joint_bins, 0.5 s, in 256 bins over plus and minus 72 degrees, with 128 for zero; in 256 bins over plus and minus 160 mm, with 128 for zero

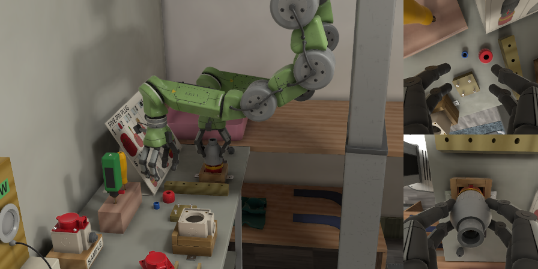R joints -29 -13 25 93 131 132 152, 375 -35 878, 0 0 -100, 99 15 0, 43, tips 19 -29 146, 18 29 145, -18 29 146, -18 -29 146. L joints 0 -19 62 55 42 -122 113, 477 200 909, 0 0 -100, -32 -95 0, 62, tips 18 39 146, 18 -39 146, -18 -39 146, -18 39 146. Torso joints 823. Base. Camera -68 1493 1582, 28 -89 -37, -96 -28 -4

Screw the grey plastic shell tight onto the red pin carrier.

128 129 126 129 128 129 146 56 128 114 136 127 147 141 127 147 141 127 109 140 128 128 128 128 128 128 128 127 128 128 128 128 128 128 128 128 128 128 128 128 128 128 128 128
